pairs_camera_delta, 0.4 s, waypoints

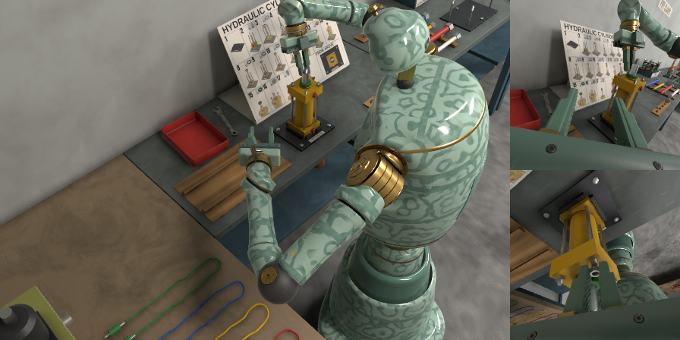R 161 -323 1727, 22 90 39, 91 -33 25, 12. L 18 -110 1516, 5 -71 70, 100 1 -6, 44. Base. Camera 1271, -4 -68 -73

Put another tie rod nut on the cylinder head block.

R: position x=+0 y=+7 z=+8 rotation rx=-0.2 ry=-0.9 rz=-0.9 grip=-12 | L: position x=+0 y=+0 z=+0 rotation rx=-0.2 ry=-0.1 rz=-0.1 | base forward=+0 left=+0 turn_left=+0.0
